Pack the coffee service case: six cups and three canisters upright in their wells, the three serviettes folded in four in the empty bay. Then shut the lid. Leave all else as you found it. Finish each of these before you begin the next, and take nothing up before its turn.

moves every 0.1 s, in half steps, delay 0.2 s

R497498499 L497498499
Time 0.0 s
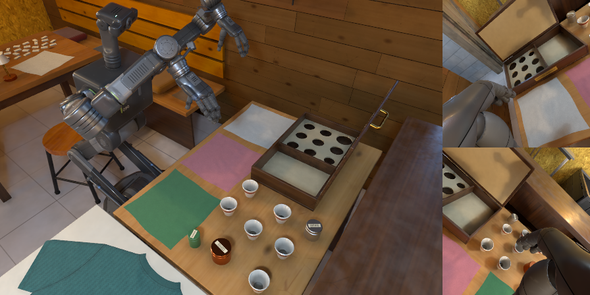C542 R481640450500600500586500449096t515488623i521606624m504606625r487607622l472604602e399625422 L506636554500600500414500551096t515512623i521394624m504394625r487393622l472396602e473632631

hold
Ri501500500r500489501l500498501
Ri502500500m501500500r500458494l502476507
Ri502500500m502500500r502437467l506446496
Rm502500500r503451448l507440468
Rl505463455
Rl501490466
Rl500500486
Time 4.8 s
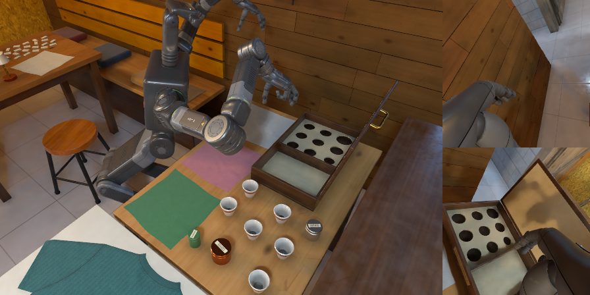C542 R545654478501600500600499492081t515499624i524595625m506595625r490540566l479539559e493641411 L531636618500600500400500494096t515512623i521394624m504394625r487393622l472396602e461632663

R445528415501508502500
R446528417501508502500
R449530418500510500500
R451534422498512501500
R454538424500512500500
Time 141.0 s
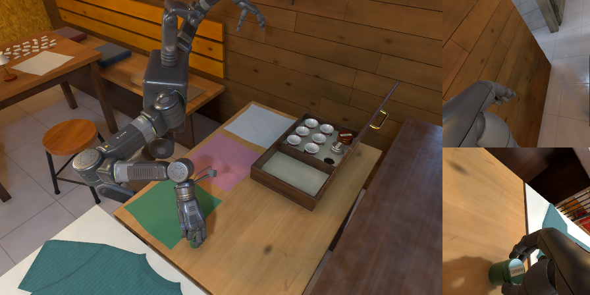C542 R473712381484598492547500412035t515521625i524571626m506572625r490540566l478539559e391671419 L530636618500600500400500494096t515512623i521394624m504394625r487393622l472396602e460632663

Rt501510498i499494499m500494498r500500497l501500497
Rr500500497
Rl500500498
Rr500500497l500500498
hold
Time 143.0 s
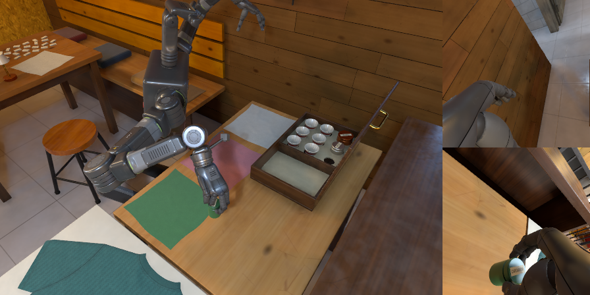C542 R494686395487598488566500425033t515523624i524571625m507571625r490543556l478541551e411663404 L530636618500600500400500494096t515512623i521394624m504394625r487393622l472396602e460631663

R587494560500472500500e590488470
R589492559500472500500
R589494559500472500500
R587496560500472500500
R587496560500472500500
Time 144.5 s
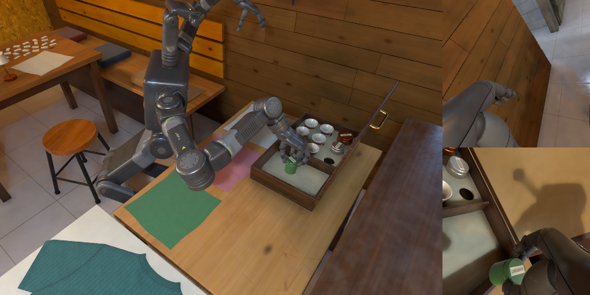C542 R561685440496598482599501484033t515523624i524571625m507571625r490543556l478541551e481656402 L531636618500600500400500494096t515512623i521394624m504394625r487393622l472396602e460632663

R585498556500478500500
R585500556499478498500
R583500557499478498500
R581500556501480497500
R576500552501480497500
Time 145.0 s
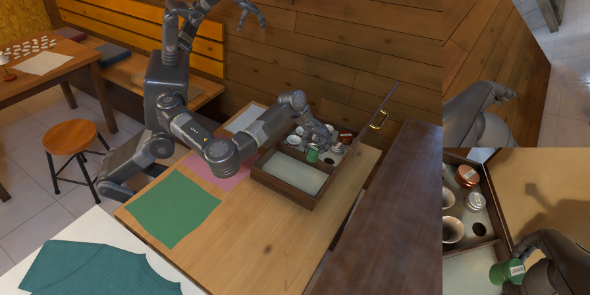C542 R581685453499598482600501501033t515523624i524571625m507571625r490543556l478541551e496656411 L531637618500600500400500494096t515512623i521394624m504394625r487393622l472396602e460631663

R569500546499478498500
R559510540500482500500
R545524529502488499500
R531538518501494497500
R517544507
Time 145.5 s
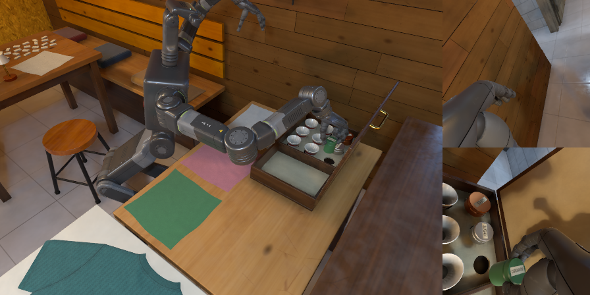C542 R599687465502598482598501518033t515523624i524571625m507571625r490543556l478541551e511656425 L531636618500600500400500494096t515512623i521394624m504394625r487393622l472396602e460631663

R505544502
R500538500
R499530498
R499520498
R497512499
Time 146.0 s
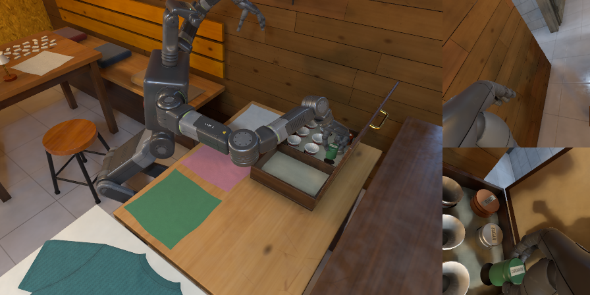C542 R603698467503598482598500520033t515523624i524571625m507571625r490543556l478541551e513661427 L531636618500600500400500494096t515512623i521394624m504394625r487393622l472396602e460632663

R497506499
hold
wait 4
R495496498
hold
hold
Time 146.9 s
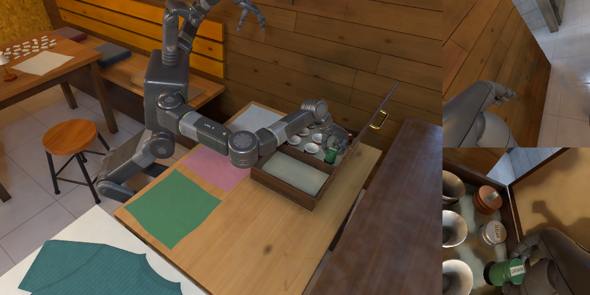C542 R603700467503598482598500520033t515523624i524571625m507571625r490543556l478541551e512662427 L531636618500600500400500494096t515512623i521394624m504394625r487393622l472396602e460632663

hold
R499502503
R501508506501498502500
R500514504
R501514502
R499516498
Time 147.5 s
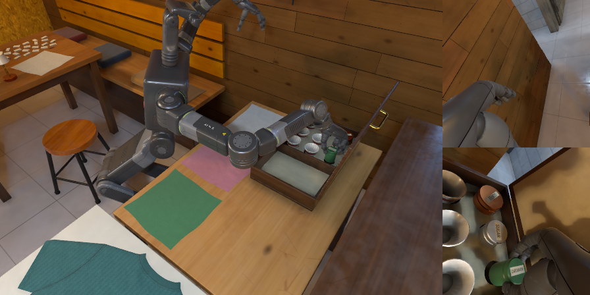C542 R603702468503598483598501520033t515523624i524571625m507571625r490543556l478541551e513663427 L531636618500600500400500494096t515512623i521394624m504394625r487393622l472396602e460632663

R497516499
R497516499
R497516499
R499514498
R499512498
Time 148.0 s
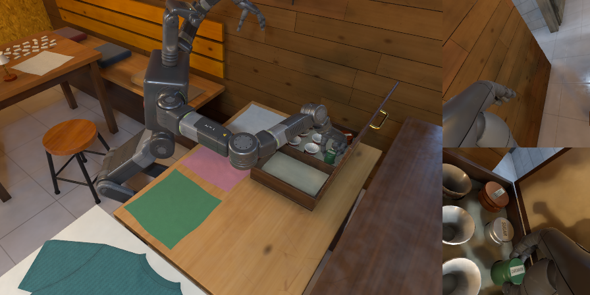C542 R603706468503598483598501520033t515523624i524571625m507571625r490543556l478541551e512665427 L531636618500600500400500494096t515512623i521394624m504394625r487393622l472396602e460632663

hold
hold
hold
Rt500507499i500496499m499496499
R497498499t500502500i500499500m500499500
Rt500499500i500501500m500501500
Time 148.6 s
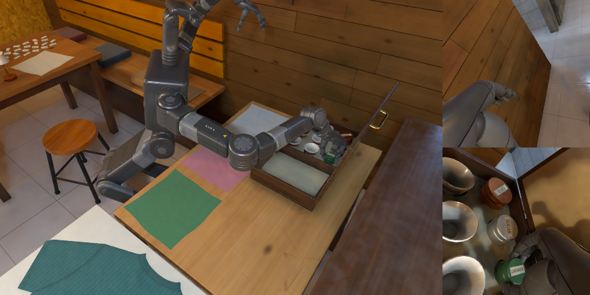C542 R603709468503598483598501520033t515523624i524571625m507571625r490543556l478541551e512665427 L531636618500600500400500494096t515512623i521394624m504394625r487393622l472396602e460632663

Rt500499500i500502500
Rt500499500i500502500m500502500
Rt500498500i500503500m500503500
Rt500496500i500504500m500504500
Ri500504500r500499502l500499502
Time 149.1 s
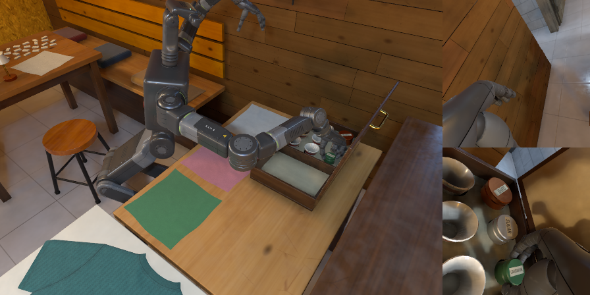C542 R603709468503598483598501520038t515521625i524573625m506574625r490543556l478541551e512665427 L531636618500600500400500494096t515512623i521394624m504394625r487393622l472396602e460632663

Rr500498504l500499504
Rr500499503l500499503
Rr500499506l501499505
hold
Rr500499505l501499504
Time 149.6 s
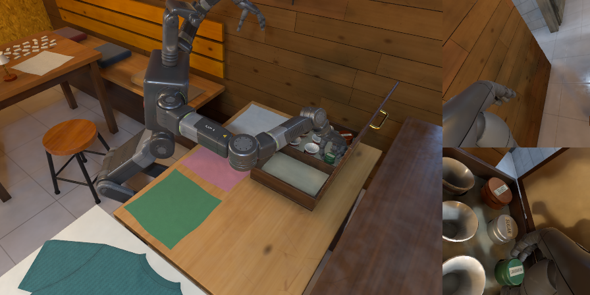C542 R603709468503598483598501520045t515517624i524577625m506577625r490541560l478540555e512665427 L531636618500600500400500494096t515512623i521394624m504394625r487393622l472396602e460632663

R497498499r500500502
R496496500r500500502
R496486500r500500501
R497472499
R497458499
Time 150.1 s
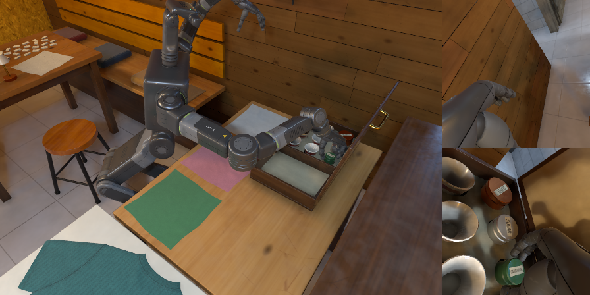C542 R603709468503598483598501520045t515517624i524577625m506577625r490540566l479539560e512665427 L531636618500600500400500494096t515512623i521394624m504394625r487393622l472396602e460632663

R494444501
R488430503
R481420507
R468414518
R455416531
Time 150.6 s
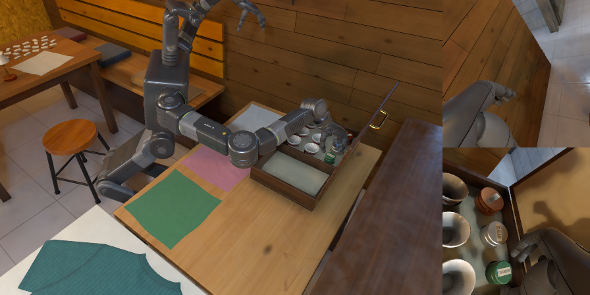C542 R601696468503598483598501520045t515517625i524577625m506577625r490540566l479539560e512659427 L531636618500600500400500494096t515512623i521394624m504394625r487393622l472396602e460632663

R441438549503498501500
R432460562505496502500
R424480573505494502500
R425488574505494502500
R424492577505494502500e505492506
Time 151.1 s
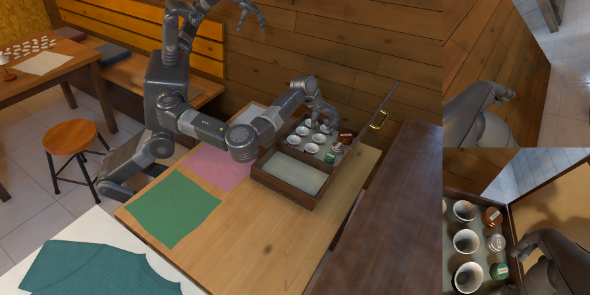C542 R590681478503599484598501522045t515517625i524577625m506577625r490540566l479539560e511654426 L531636618500600500400500494096t515512623i521394624m504394625r487393622l472396602e460632663

R426494576505494502500e507488510
R424494577505494502500
R425492574505494502500
R425494574506494504500
R425494574506494504500
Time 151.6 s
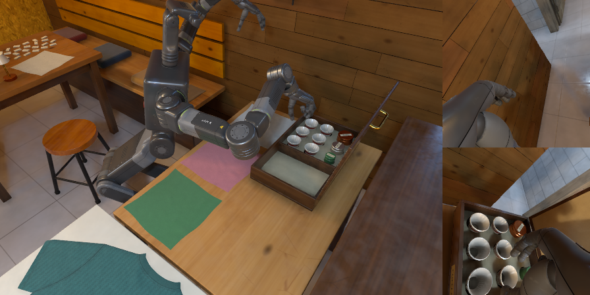C542 R570679499503599489596500527045t515517625i524577625m506577625r490540566l479539560e513652428 L531636618500600500400500494096t515512623i521394624m504394625r487393622l472396602e460632663

R425494574505494502500
R423494575505496502500
R425492574505496502500
R427492573505494502500
R432494566505494502500
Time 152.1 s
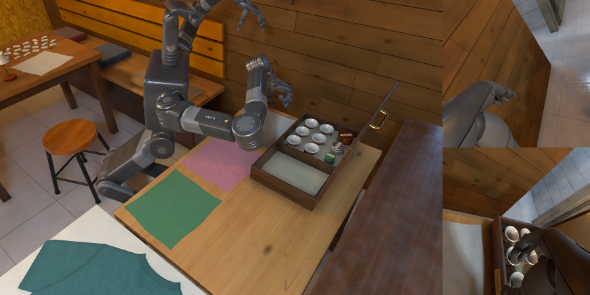C542 R551678518502600494595500531045t515517625i524577625m506577625r490540566l479539560e519649438 L531637618500600500400500494096t515512623i521394624m504394625r487393622l472396602e460632663

R435494563
R442494555504496503500
R448494552504496500500
R455496544504496500500
R458496538
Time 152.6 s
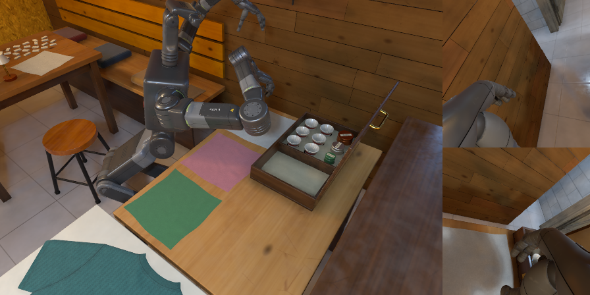C542 R536677534501600497594500535045t515517625i524577625m506577625r490540566l479539560e524646449 L531637618500600500400500494096t515512623i521394624m504394625r487393622l472396602e460632663

R466496530503498501500
R472496525503498501500
R478496519
R484496512501498502500
R490498507
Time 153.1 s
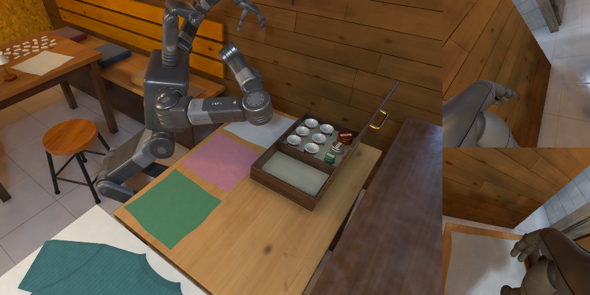C542 R527676543501600499593500537045t515517625i524577625m506577625r490540566l479539560e526644460 L531637618500600500400500494096t515512623i521394624m504394625r487393622l472396602e460631663

hold
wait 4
R498498496
hold
hold
hold
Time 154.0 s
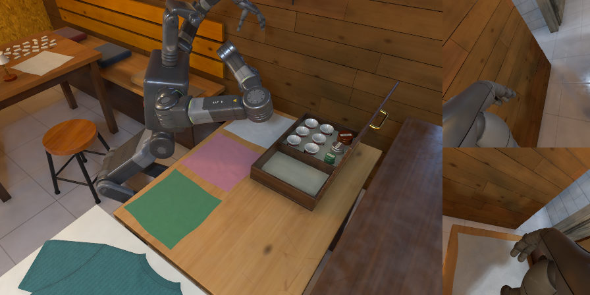C542 R525676545500600500593500538045t515517625i524577625m506577625r490540566l479539560e527643462 L531637618500600500400500494096t515512623i521394624m504394625r487393622l472396602e460631663

B499501496
B496505485
B491511469
B486518453
B482523441
B480526432
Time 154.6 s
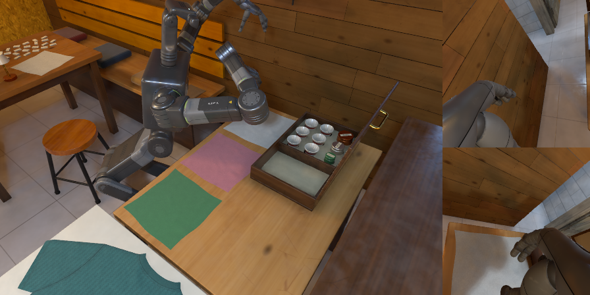C542 R522676541500600500595500531045t515517625i524577625m506577625r490540566l479539560e518643459 L534637613500600500400500502096t515512623i521394624m504394625r487393622l472396602e467632664

B479528426
B479528425
B481527430
B483523439
B486519449
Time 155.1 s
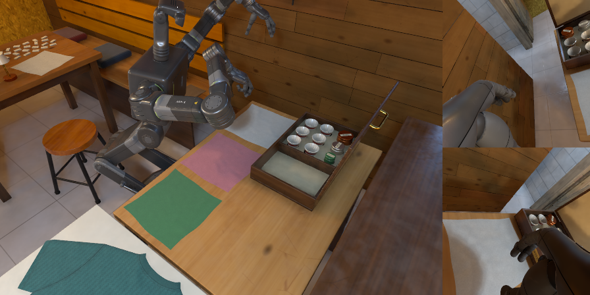C542 R511676533500600500600500506045t515517625i524577625m506577625r490540566l479539560e486643453 L540636599500600500404500527096t515512623i521394624m504394625r487393622l472396602e489631665

R504502498500500500500 B489514462
B494508479
R498498496
hold
hold
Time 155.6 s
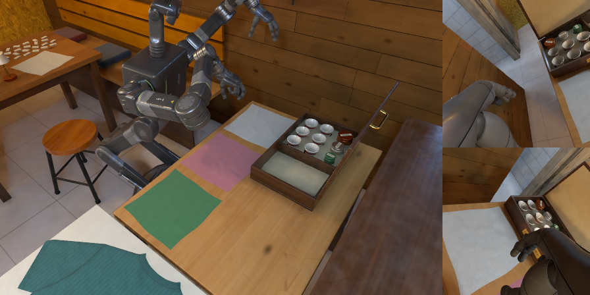C542 R506676530500600500600500494045t515517625i524577625m506577625r490540566l479539560e471643453 L543637593500600500407500538096t515512623i521394624m504394625r487393622l472396602e499631663

hold
hold
hold
Lr500502500
Li501500500m501500500r500520501l501508504
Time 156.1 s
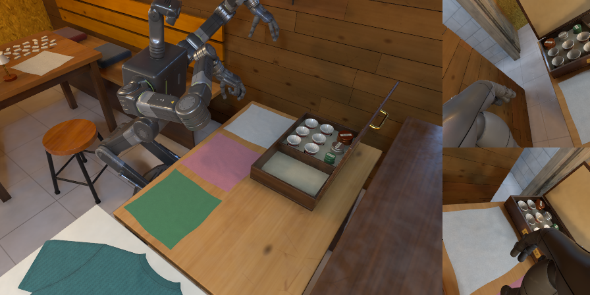C542 R506676529500600500600500494045t515517625i524577625m506577625r490540566l479539560e472643453 L543637592500600500407500538096t515512623i521394624m504394625r487393622l472396602e499632663

Li502500500r501551487l503537506
Li502500500m502500500r502561457l507561486
Lr502540448l506552460
Lr502514464l504525456
Lr501501488l500503472
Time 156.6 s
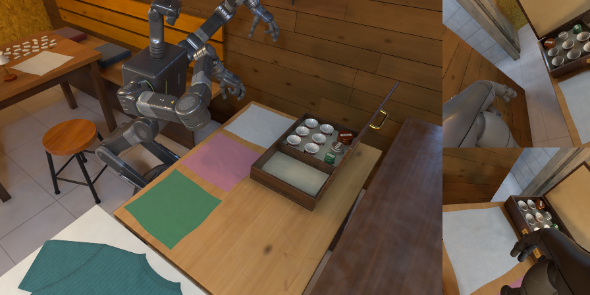C542 R506676529500600500600500494045t515517625i524577625m506577625r490540566l479539560e472643453 L543637592500600500407500538096t515512623i523394624m506394625r489459582l478458588e499631663

Lr500500498l500500492
Rt500503500i500497500m500497500 L496498497t500498501i500506501m500503500r500499496l500499496
R497502499500502500500i500498500m500499500 L496508495500504500500t500492501i500511501m500508500
R497506499500504500500t501512498i499494499m500495499r500500498l500501498 L494520492500506500500t500489501i501514501m500512500
R496512502500506500500t500501500i500499500m500499500r499500500l500501500e504500503 L495534489500510500500t500488501i501512500m500512500
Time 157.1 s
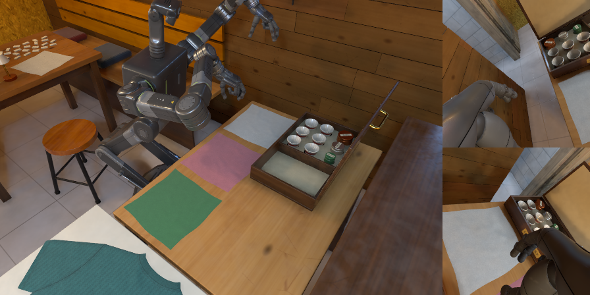C542 R506676529500600500600500494042t515518625i524576625m506576625r490540566l479539560e472643453 L543637592500600500407500538096t515511623i523399625m506396625r490460568l478461561e499631663

R497514504500506500500t500510498i500494499m500495499r500500499l500500499e502488508 L494544487500514500500t500488500i500511500m500512500
R497520504500508500500t499497501i500499501m500499501r500500501l500499501e502486508 L491560482500520500500t500488500i500511500m500512500
R497524504500512500500t500505499i500497500m500497500r501500500e505490511 L490570478500522500500t500488500i500511500m500512500
R497530504500514500500t500495501i500502501m500501501r500500501e510498515 L490584474500526500500t500489500i500511500m500512500
R498532505501514497500i500501500m500501500e512506516 L491590473500528500500t500490500i500505500m500510500
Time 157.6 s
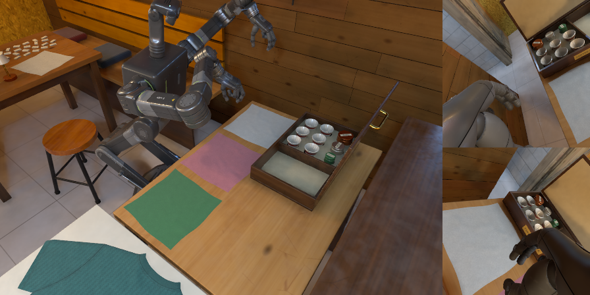C542 R506681530500600500599500487031t515525624i524571625m506572625r490540566l478539559e472641455 L542650588500600500414500551056t515490625i524421626m506418625r490460566l478461560e498638666

R498532505501514497500e509496514 L491596473499530498500t500497500i500504500m500505500
R497534504500516500500e508484521 L489596472499528498500t500497500m500503500
R497536504500518500500e510490522 L487596473500530500500t500500499m500501500
R497542504500518500500 L489596472500530500500t500492499i499504499m500505499r500500499l501500499
R497544504500514500500 L490592476500528500500t500498500i500500499m500501500r500501500l501500500
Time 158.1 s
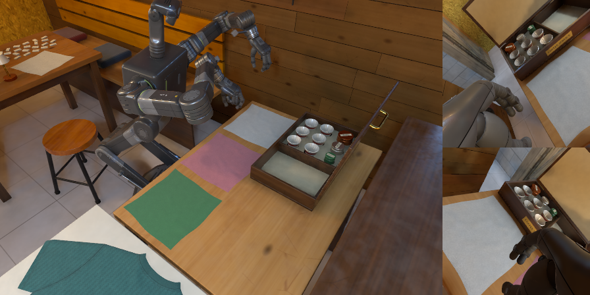C542 R506690531500600500596500474035t515522624i524572625m506572625r490540566l478539560e475640459 L540675582500600500429500571039t515481624i524428626m506427625r490460566l478461560e497647670

R499546503500512500500 L492586479499524498500t500495500i500502500m500502500r500500499
R499546503 L492582484499514498500t500501500i500498500m500498500r500500501
R497546504 L491576486
R496542502 L493570490i500498500
R497542499 L494564492500500500500
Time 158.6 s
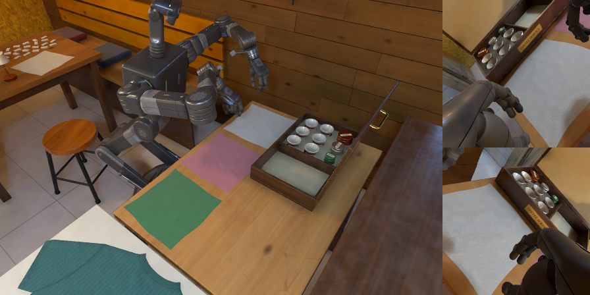C542 R506702533500600500594500466035t515522624i524572625m506572625r490540566l478539560e478646462 L538697577500600500442500581034t515477624i523429625m506428625r490460566l479461560e497652670

R497540499 L495558494
R497538499 L495548494
R497532499 L496540495
R497526499 L496532497
R497520499 L496526497e504498498
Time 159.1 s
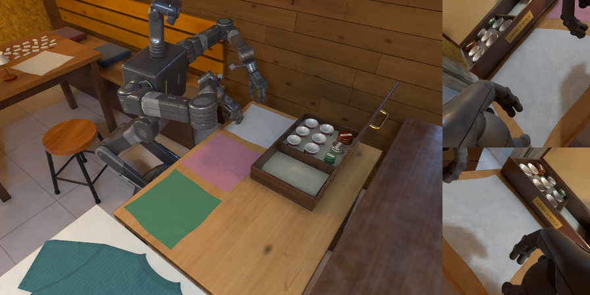C542 R506712533500600500594500466035t515522624i524572625m506572625r490540566l478539560e479652463 L537712575500600500442500581036t515478624i523428625m506428625r490460567l479461560e499655669

R497514499 L496518497
L498506496
hold
L497498499
hold
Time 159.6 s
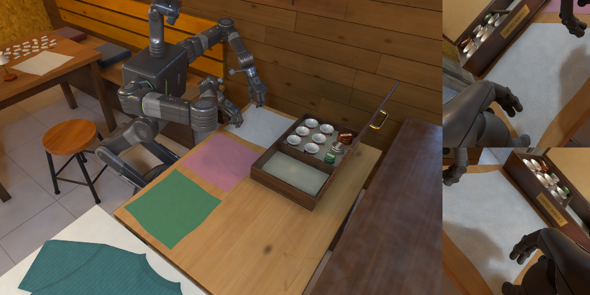C542 R506716533500600500594500466035t515522624i524572625m506572625r490540566l478539560e480654463 L537716575500600500442500581036t515478624i523428625m506428625r490460567l479461560e500655669

hold
hold
hold
L497494499
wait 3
R499506498 L497504499
R497512499 L497512499
R498516501 L497518499
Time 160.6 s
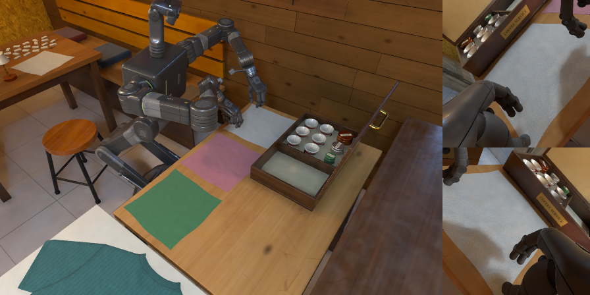C542 R506716533500600500594500466035t515522624i524572625m506572625r490540566l478539560e480654463 L537716575500600500442500581036t515478624i523428625m506428625r490460567l479461560e499655669

R498516501 L499516498
R499516498 L497516499
R497512499 L497514499
R497506499
hold
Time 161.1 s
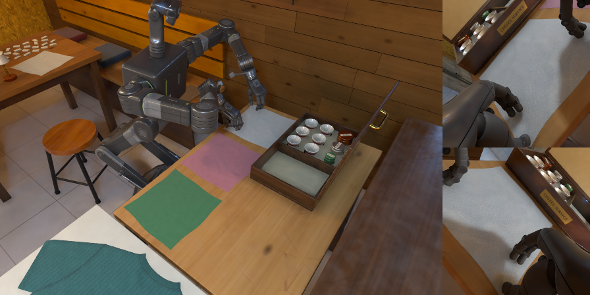C542 R506720533500600500594500466035t515522624i524572625m506572625r490540566l478539560e480656463 L537720575500600500442500581036t515478624i523428625m506428625r490460567l479461560e500656668

Rt500499500 Lt500500501
Ri500501500
hold
R499504498t500504500i500495500m500495500 L499502498t500495500i500504500m500504500
R501504497 L501504497t500494500
R505504496i500495500m500495500 L502504495i500504500m500504500
R506504495t500504500i500495500m500495500 L504504494t500494499i500504500m500504500
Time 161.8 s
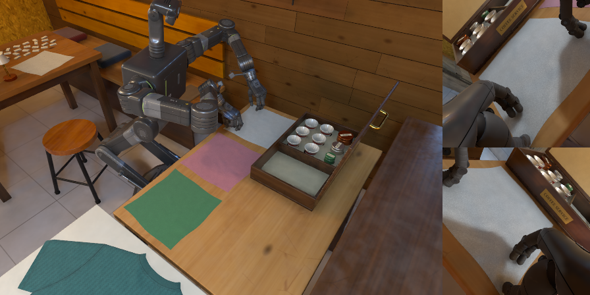C542 R506720533500600500594500466032t515523624i524570625m506570625r490540566l478539560e480657464 L537720575500600500442500581033t515477625i523430625m506430625r490460567l479461560e500656668

R506504495t500504500i500495500m500495500 L505504493t500494499i500504500m500504500
R506504495t500505500i500495500m500495500 L503504492498500501500i500504500m500504500
R506504495t500505500i500495500m500495500 L503504492t501496500i500504500m500504500
R506504495t500505500i500495500m500495500 L503504492t501496500i500503500m500504500
R505504496t501506500i500495500m500495500 L504504494t501496500i500504500m500504500
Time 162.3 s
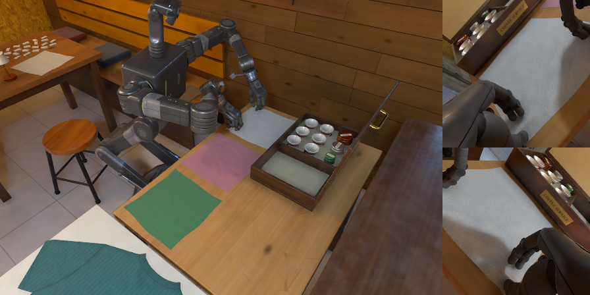C542 R508720532500600500594500466019t514527625i524561625m506561625r490540566l478539560e480657463 L538720573500600500442500581020t514472624i523437625m506437625r490460567l479461560e502656667

R505506496t501506500i500495500m500495500 L504504494t501495500i500504500m500504500
R506506495t501506500i500494500m500495500 L504504494t501494500i500504500m500504500
R506506495t500507500i500494500m500495500 L504504494t501494500i500504500m500504500
R506506495t500507500i500494500m500495500 L504504494t501494499i500504500m500504500
Rt500508500i500494499m500494500 Lt500493499i500504500m500504500
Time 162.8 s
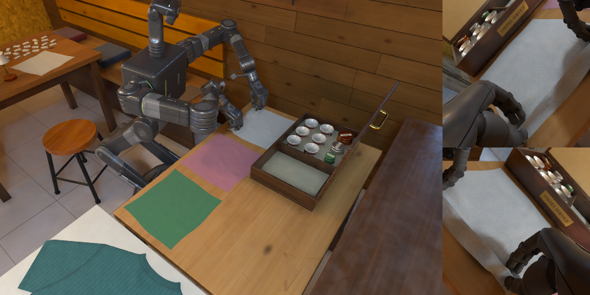C542 R509720532500600500594500466006t515533625i524553626m506554626r490540566l478539560e479656462 L539720572500600500442500581010t515468625i524443625m506443625r490460567l479461560e504656665

Rt501509499m500494500 Li500504500m500504500
Rt501512497i499494498m499496498 Lt500495500i500505500m500504500
Rt502524491i496489495m499490494r500500497l501501498 Lt500496500i500505500m500504500
Rt504534485i494485493m498486491 Lt500494500i500505499m500505500
Rt504535484i494485493m497485491r500500497l501501497 Lt501493500i500505499
